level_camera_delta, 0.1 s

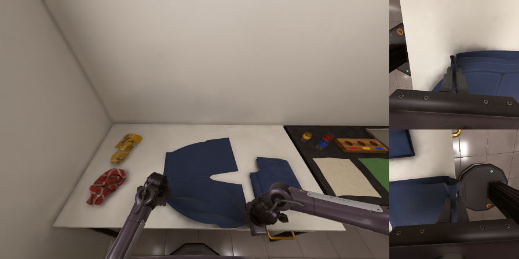R 242 743 132, 0 100 0, -1 0 -100, 9. L -155 775 246, 0 100 0, 2 0 100, 5. Base. Head 0 46. Camera 1633, 0 72 70, 100 0 0

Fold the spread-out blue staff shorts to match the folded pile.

R500492485500500500496 L499495483500500500498 B500500500 E500501
